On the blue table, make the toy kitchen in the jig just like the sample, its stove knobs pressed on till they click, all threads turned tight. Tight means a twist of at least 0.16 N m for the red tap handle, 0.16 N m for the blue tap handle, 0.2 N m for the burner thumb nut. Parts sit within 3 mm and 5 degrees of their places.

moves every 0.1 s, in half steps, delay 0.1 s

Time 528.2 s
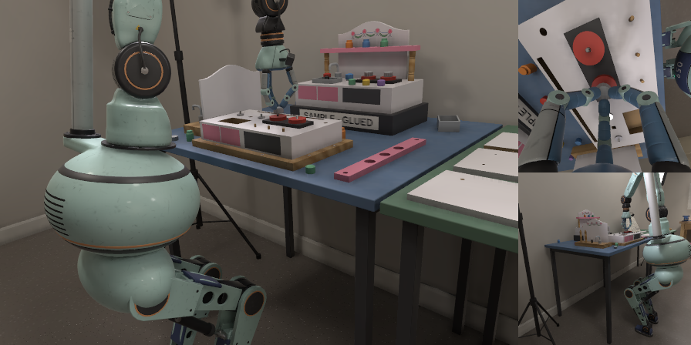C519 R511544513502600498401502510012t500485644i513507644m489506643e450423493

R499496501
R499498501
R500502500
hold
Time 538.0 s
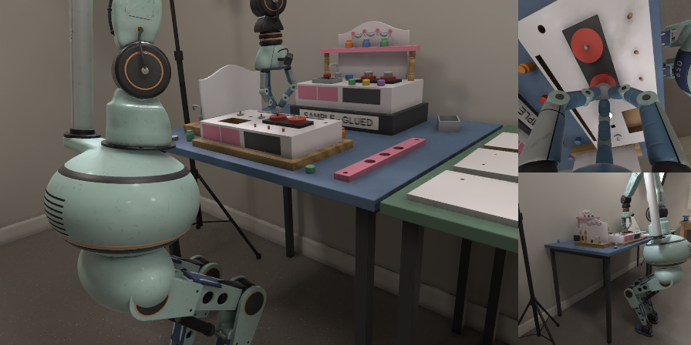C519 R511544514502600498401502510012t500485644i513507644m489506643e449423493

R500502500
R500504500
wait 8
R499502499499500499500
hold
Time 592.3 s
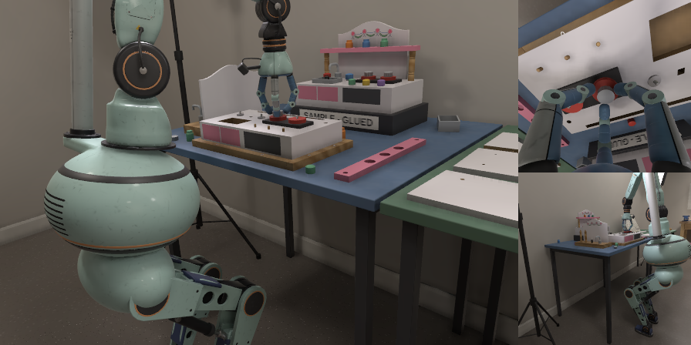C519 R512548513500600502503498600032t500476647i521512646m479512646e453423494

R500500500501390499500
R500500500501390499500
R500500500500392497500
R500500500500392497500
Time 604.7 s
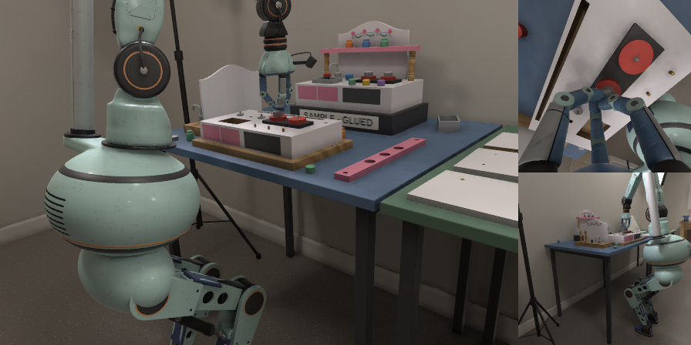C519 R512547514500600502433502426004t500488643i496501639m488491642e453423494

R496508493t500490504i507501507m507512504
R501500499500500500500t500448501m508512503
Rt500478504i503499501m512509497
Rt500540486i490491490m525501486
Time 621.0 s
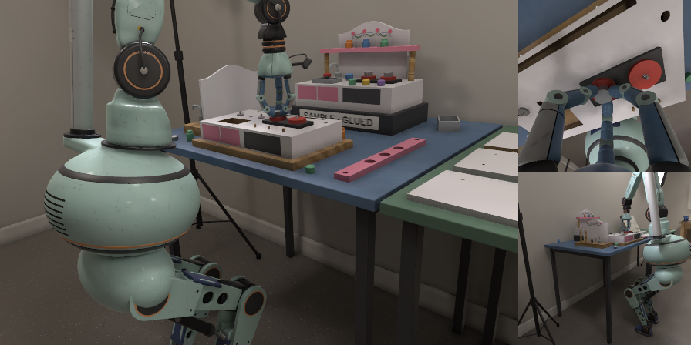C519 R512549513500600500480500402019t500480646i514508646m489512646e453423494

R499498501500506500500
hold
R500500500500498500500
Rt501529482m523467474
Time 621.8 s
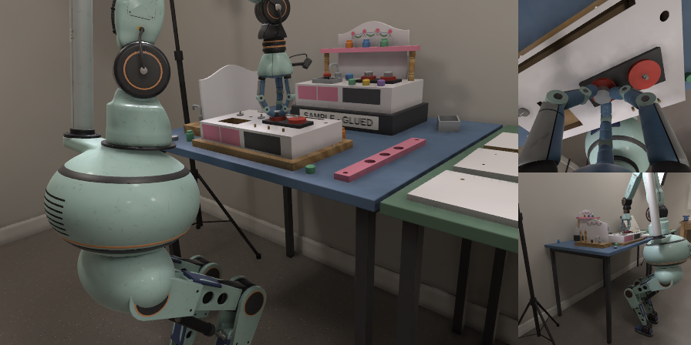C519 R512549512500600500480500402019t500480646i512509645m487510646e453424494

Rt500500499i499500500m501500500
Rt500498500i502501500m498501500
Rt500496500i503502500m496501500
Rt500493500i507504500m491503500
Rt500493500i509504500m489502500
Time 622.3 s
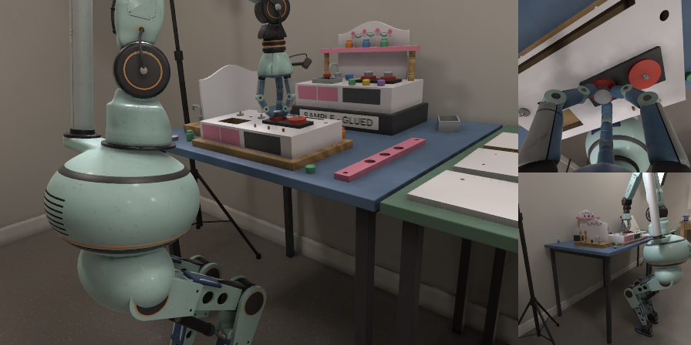C519 R512548513500600500479500402025t500477646i515510646m485513647e453423494

Rt500498500i507503500m493501500
hold
R497488500500498500500i501500500
R496468501500496500500
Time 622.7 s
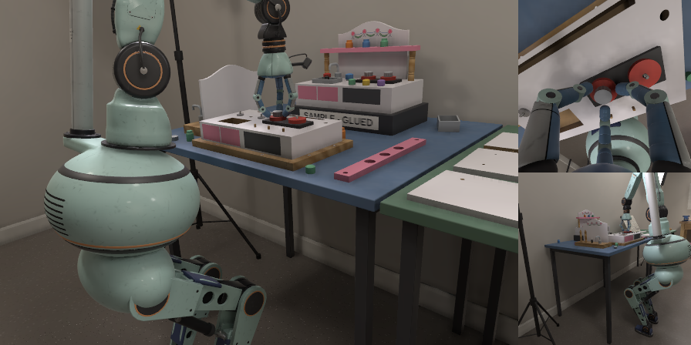C519 R512549513500600500479500402039t500472646i523514646m476514646e453424494

R476454509500478500500
R441450521500450500500
R413458536500428500500
R401474549499416501500
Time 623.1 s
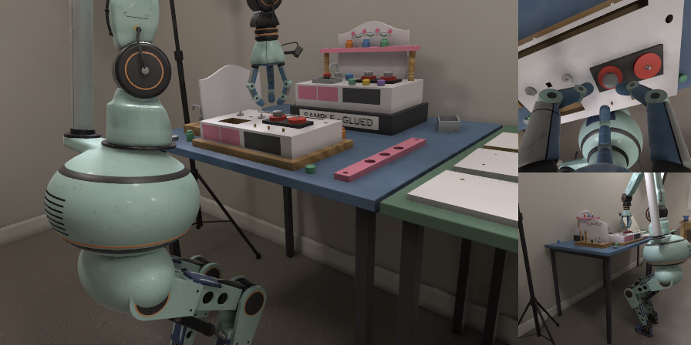C519 R505540515501600500498500400039t500473646i523514646m476514646e442421490

R397488559500412503500m500499500
R395494563500410503500
R397496562500410503500
R394494564501410504500
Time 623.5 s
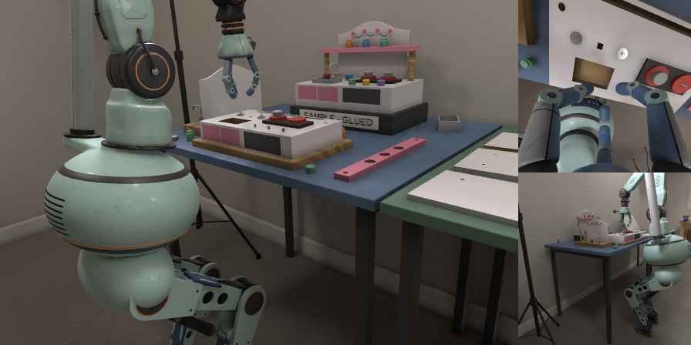C519 R484536527501600499558498419038t500473646i523514646m476514646e434421478

R394494564501410504500
R395496563501412504500
R395500563501410504500
R398504560501408504500
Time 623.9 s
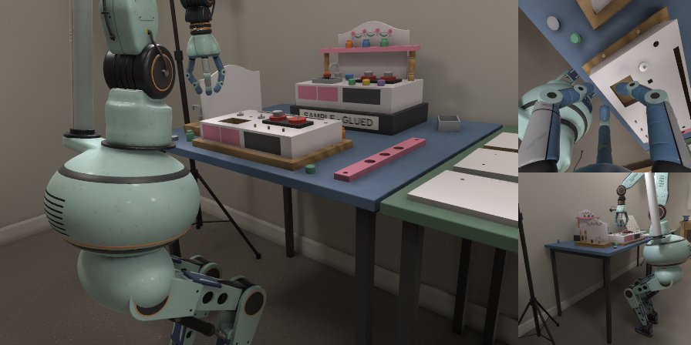C519 R461534541501600499597498474038t500473646i523514646m476513646e442421473

R405520556501406504500
R418542550500404503500
R436564542500406503500
R450582534501406504500
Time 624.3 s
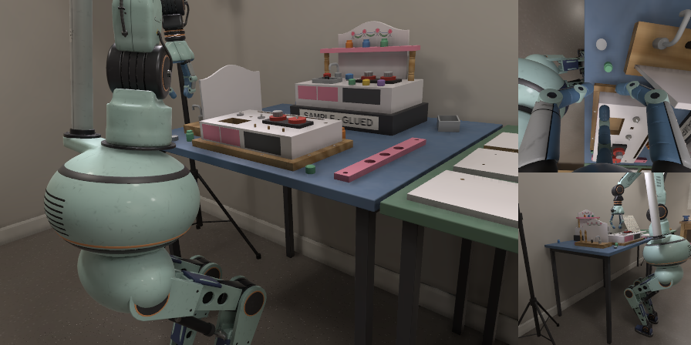C519 R441539553501600499590499544038t500473646i523514646m476513646e448422486

R460590528503410503500
R469582523501424501500
R477570516501438501500
R485552511501458501500
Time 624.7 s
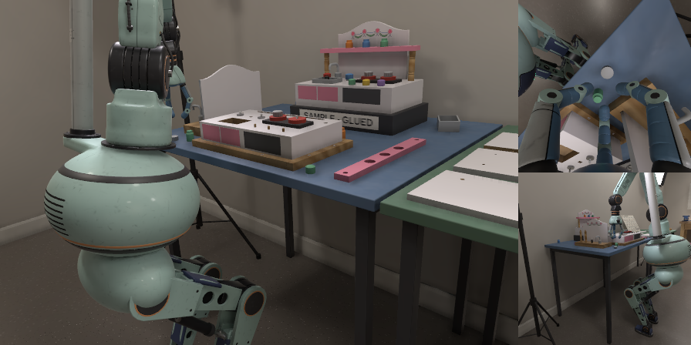C519 R432557559501600499545500589038t500473646i523514646m476513646e446426507

R491536505501476501500
R497518503
R499508501
R500504500500500500500
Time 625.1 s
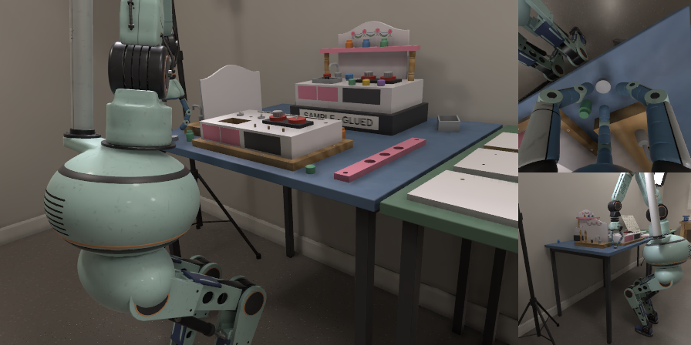C519 R430565561500600500525500597038t500473646i523514646m476513646e445429516

R500504500
hold
hold
hold
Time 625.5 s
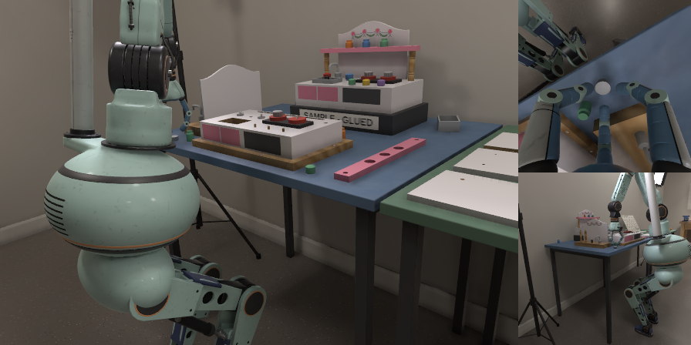C519 R430566561500600500525500597038t500473646i523514646m476513646e445429517

R499514496500498500500
R496526493
R496528496
R499522499501500501500
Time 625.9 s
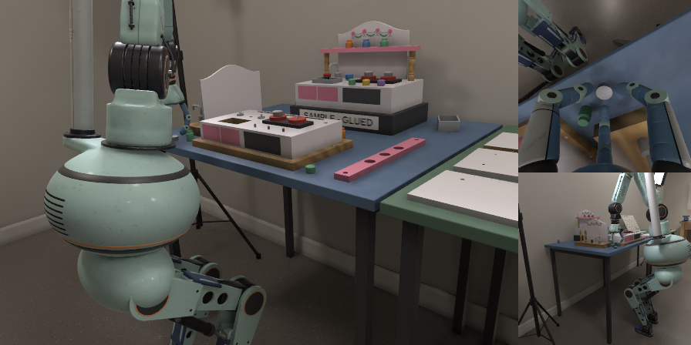C519 R429569560500600500525500597038t500473646i523514646m476513646e444430520

R501512499
hold
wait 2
Rt500504500i497498500m504498500
hold
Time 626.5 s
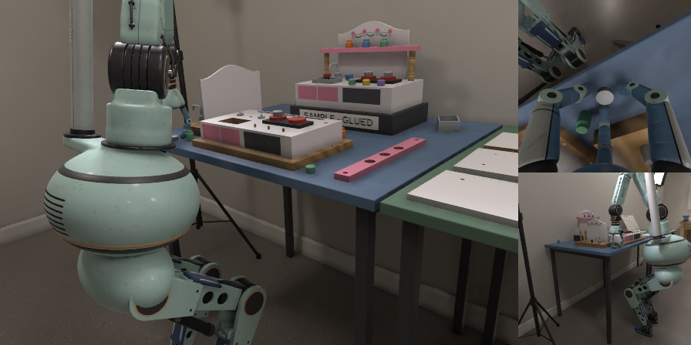C519 R429572560499600500525500597038t500473646i523514646m476513646e444431522

Rm504498500
Rt500504500i497498500m504498500
Rm504498500
Rt500504500i497498500m504498500
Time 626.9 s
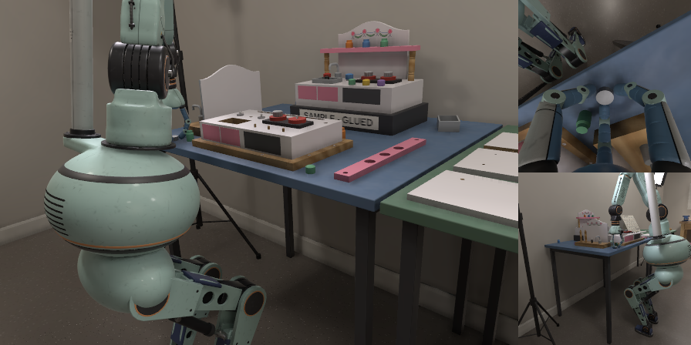C519 R429572560499600500525500597030t500477646i520512646m481511647e444431522

Rt500504501i497498501m504498500
Ri497498501m504498500
Rt500503498i496498498m505497497
Rt500510494i487492492m514492492
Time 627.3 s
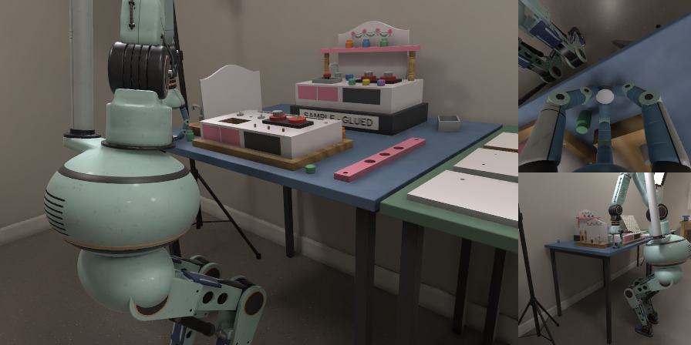C519 R429571560499600500525500597023t500481647i518511647m484510647e444431522

Rt500517491i478488486m522487486
Rt500518491i478487486m523487486
R504490499500498500500
R510472496500494500500m522488486
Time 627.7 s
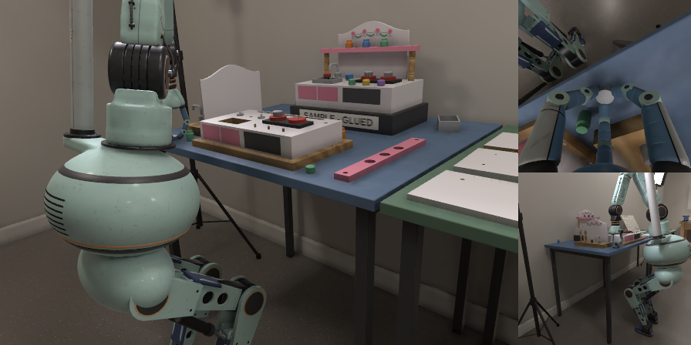C519 R429572560499600500525500597020t500482646i517510645m485508646e444431522

R529454487500484500500
R556442473500470500500
R578436467500460500500
R588434460499456499500
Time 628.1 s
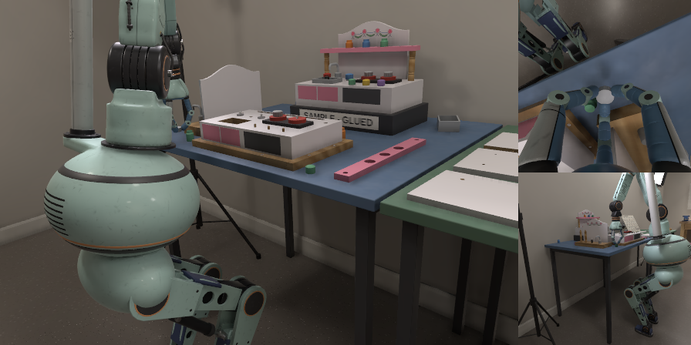C519 R436563557499600500512500599020t500482646i517509645m485508646e447427510

R591438458500454497500
R596446453500454497500
R599456448497452497500
R602464445497452497500
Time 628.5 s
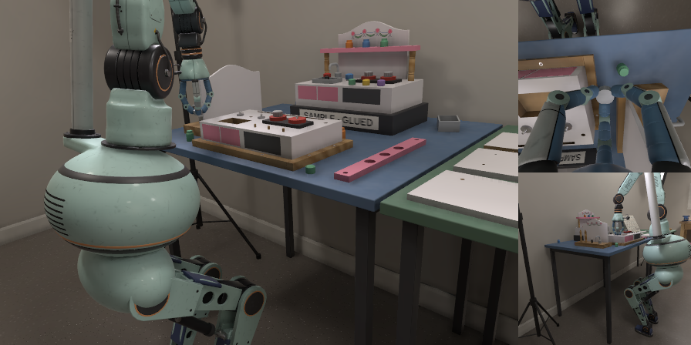C519 R456549547499600501478498598020t500482646i517509645m485508646e447422489

R602472442497454497500
R605478440497454497500
R606480438499452496500
R606482438497452497500
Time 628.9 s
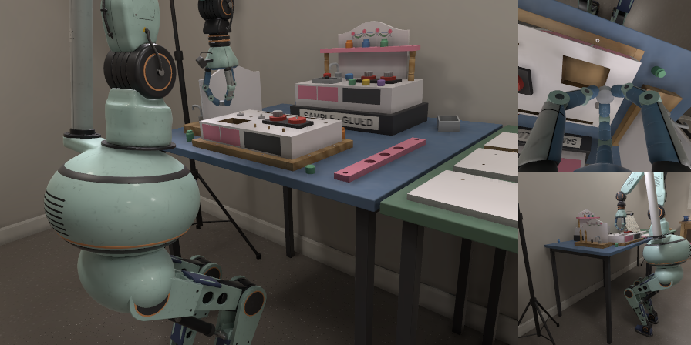C519 R477542535499600501445498584020t500482646i517509645m485508646e441421482

R604486435497454497500
R601492433497454497500
R598498430497454497500
R597504425497454497500
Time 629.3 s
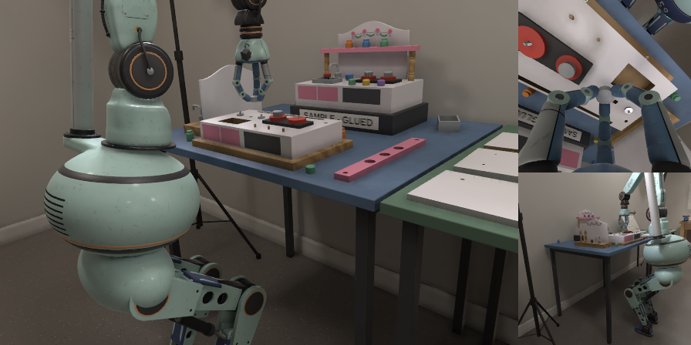C519 R500539521499600501420498559020t500482646i517509645m485508646e441421488

R587508429497460497500
R574508435497464497500
R558510450497472497500
R538514468497482497500
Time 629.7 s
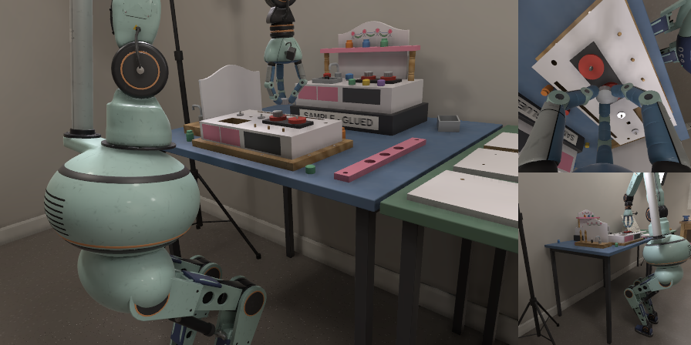C519 R518540506499600501405499532020t500482646i517509645m485508646e452423493

R521518481499490499500
R509516492499496499500
R501512499
R500508500
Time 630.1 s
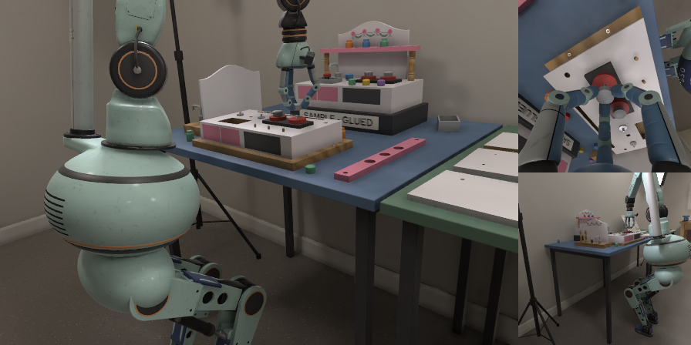C519 R524543501499600500403499523020t500482646i517509645m485508646e457424494

R500506500
R500504500
hold
R500502500
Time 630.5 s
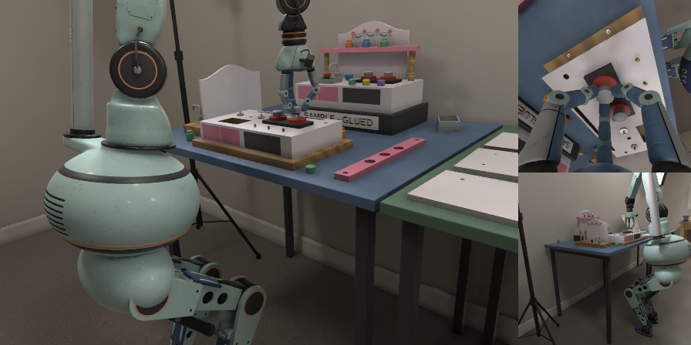C519 R523545501500600500403500523020t500482646i517509645m485508646e458425494

hold
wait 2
R500502500
R501504501
R501506501
